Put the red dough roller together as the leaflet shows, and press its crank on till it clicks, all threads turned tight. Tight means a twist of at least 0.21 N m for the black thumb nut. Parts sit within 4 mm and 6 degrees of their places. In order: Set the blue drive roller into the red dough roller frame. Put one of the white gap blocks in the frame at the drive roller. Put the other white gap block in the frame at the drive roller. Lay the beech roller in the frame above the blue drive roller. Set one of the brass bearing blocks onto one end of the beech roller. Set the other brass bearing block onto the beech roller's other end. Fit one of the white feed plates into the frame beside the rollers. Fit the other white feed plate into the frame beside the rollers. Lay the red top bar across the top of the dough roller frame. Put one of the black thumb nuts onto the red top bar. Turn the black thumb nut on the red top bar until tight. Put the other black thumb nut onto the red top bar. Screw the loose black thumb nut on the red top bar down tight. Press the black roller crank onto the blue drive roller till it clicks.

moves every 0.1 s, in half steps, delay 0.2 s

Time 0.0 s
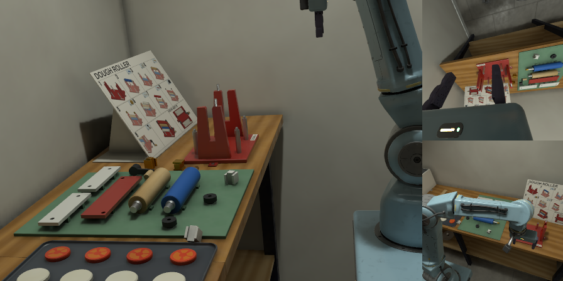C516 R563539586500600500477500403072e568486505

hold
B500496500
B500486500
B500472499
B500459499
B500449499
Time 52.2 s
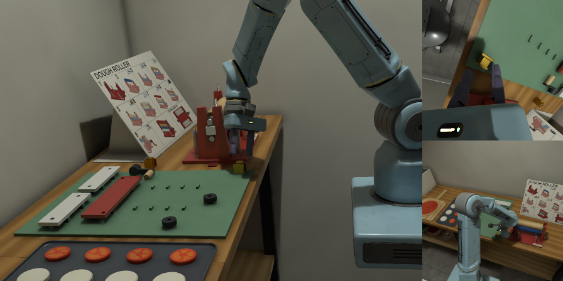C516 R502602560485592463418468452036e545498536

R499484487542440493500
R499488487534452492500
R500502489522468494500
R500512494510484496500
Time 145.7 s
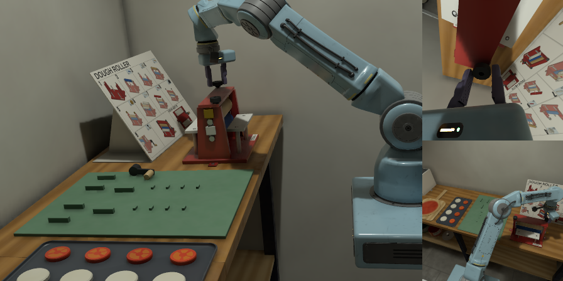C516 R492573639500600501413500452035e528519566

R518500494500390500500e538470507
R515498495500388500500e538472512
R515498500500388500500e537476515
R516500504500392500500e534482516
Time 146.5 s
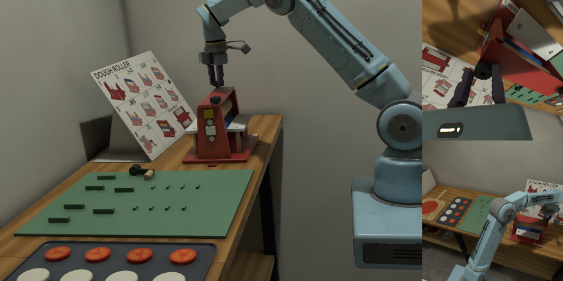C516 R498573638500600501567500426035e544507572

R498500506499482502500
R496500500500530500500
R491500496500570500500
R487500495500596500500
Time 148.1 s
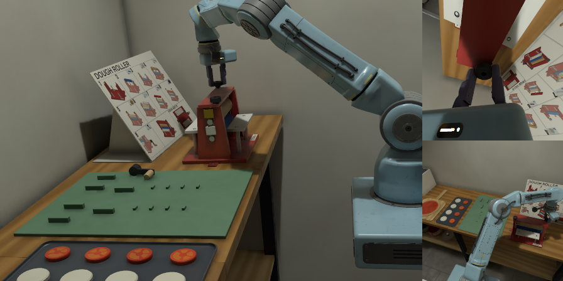C516 R493573640500600500404500471029e526521566

R503500514500618500500e471542503
R505500513500618500500e471544503
R509500510500614500500
R510500508500614500500
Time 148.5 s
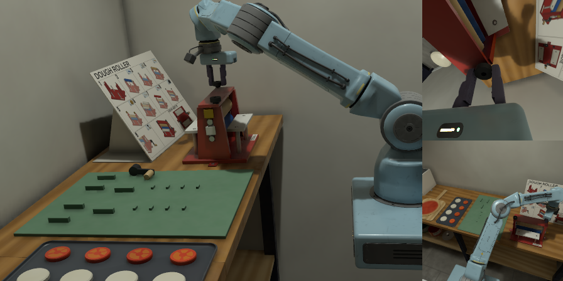C516 R493573643500600500416500555029e519530566

R511500505500616500500
R510500502500618500500e473550502
R509500499500616500500e473554502
R508500497500616500500e478550502
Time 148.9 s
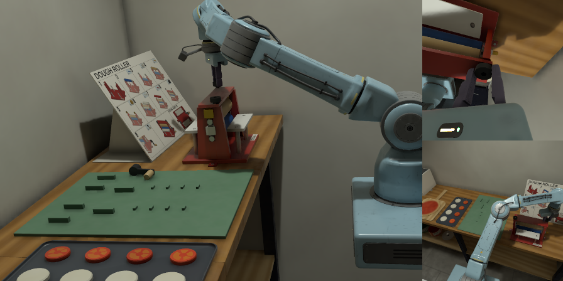C516 R496573644500600500487500599029e514538566

R506500496500600500500
R502500494500576500500
R499500497502546501500
R497500501502520501500
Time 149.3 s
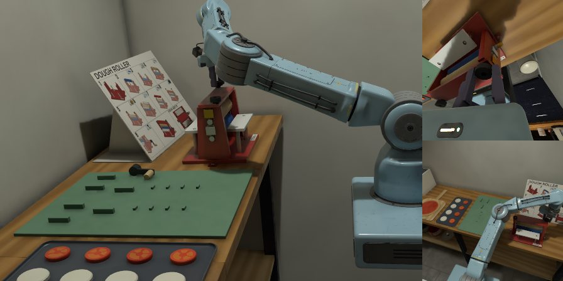C516 R498573643500600500563500578029e510548567

hold
hold
R495500507502478501510
R494500510502450501507
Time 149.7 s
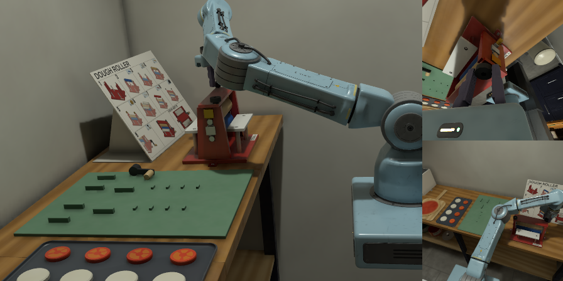C516 R499573643500600500577500564029e509550567

R489498511502422501500
R487496505502400501500e515466500
R485498505500390500500
R484500502500388500500
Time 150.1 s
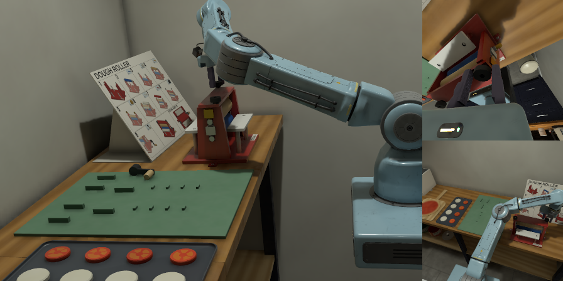C516 R497573645500600500540500592036e512544567

R484498498500388500500
R483498493500388500500e522462498
R484500491502388501500e519466495
R488500488502388501500e522464494
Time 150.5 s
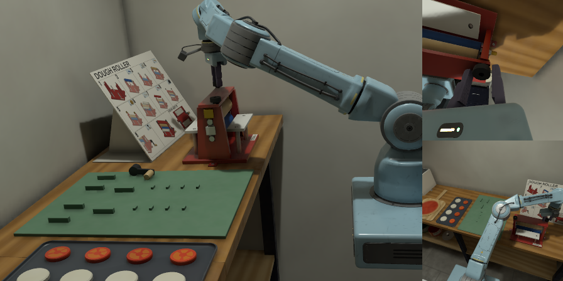C516 R495573645500600500467500594036e516536568

R491498485501388498500e524460495
R495498485501388498500e526460494
R499500482500388500500e526462494
R501500481500386500500e530462495
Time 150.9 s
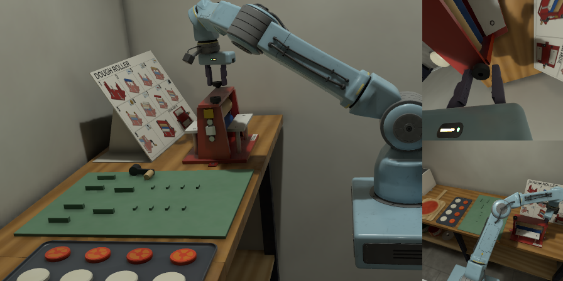C516 R492573643500600501406500535036e521528567

R506500485500388500500e531462498
R510500487500388500500
R512500488500388500500
R513498490502388501500
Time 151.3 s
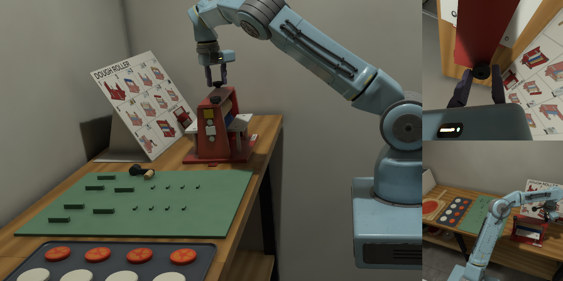C516 R492573639500600500413500452036e527519566

R516500493502388501500
R517500496501388498500e533476509
R515500500501390498500e530482512
R514500504500392500500e532484517
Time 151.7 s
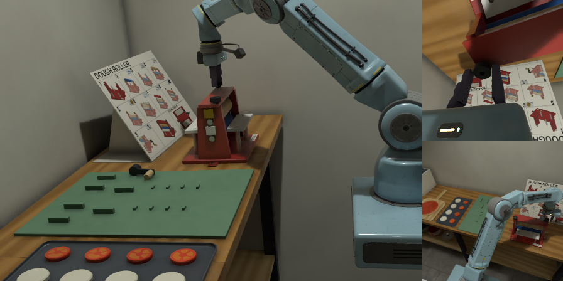C516 R495573637500600501491501400036e538510568

R516498509500392500500e530486521
R513500510500396500500e528490522
R507500509500410500500e522494520
R504500510500434500484
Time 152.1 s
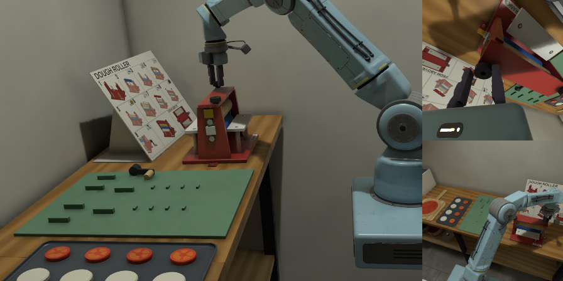C516 R498573638500600501567501426036e544507572

R498500506499480502500
R496500500499530502500
R491500496500570500500
R487500495500596500500
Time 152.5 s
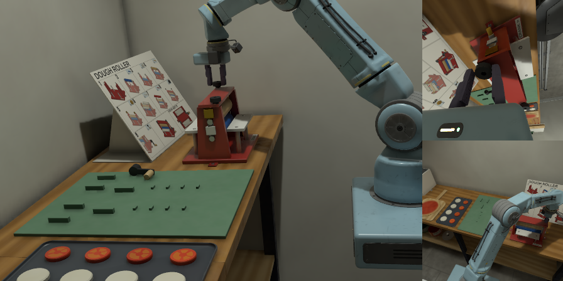C516 R499573639500600501587501452029e546507574

R484500496500610500500
R484500498500614500500e462518476
R483500499500616500500e457524478
R483500504500616500500
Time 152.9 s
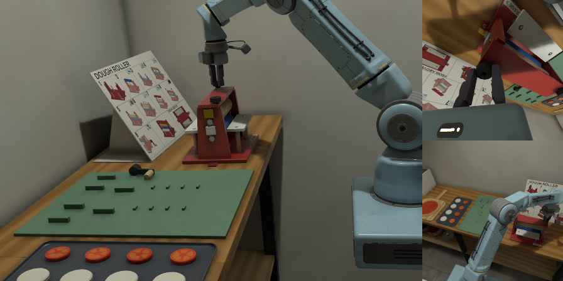C516 R498573637500600501544501410028e542508571

R484500507500616500500
R485500509500616500500
R486500512500616500500e458536491
R488500512500616500500e459540494
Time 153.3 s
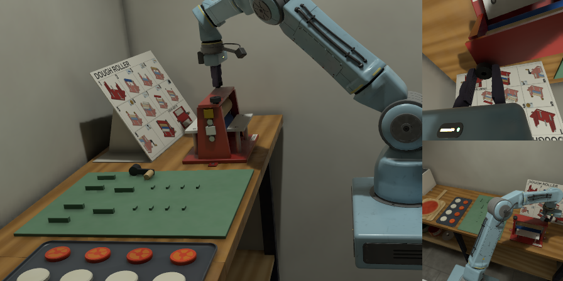C516 R494573638500600501450501413028e532515566

R491500516500616500500e464540498
R494500515500614500500e465540501
R498500516500616500500e467540501
R500500515500616500500e471542503
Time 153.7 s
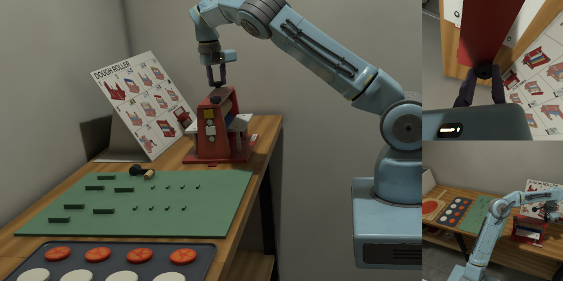C516 R493573640500600500404500472028e526521566

R503500514500616500500e472542504
R505500513500614500500e472542504
R508500512500616500500
R510500508500616500500
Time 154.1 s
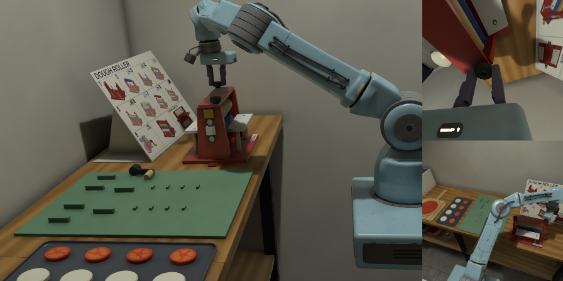C516 R493573643500600500423500563028e518532566

R510500506500614500500
R510500502500616500500e475550503
R511500500500616500500
R510500498500614500500
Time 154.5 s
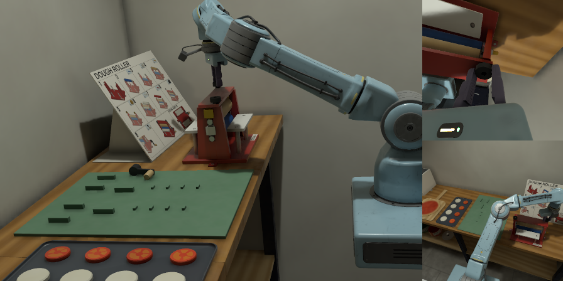C516 R496573644500600500487500599028e514538566

R506500496502600501500
R503500497502576501500
R501500498502546501500
R497500501502520501500
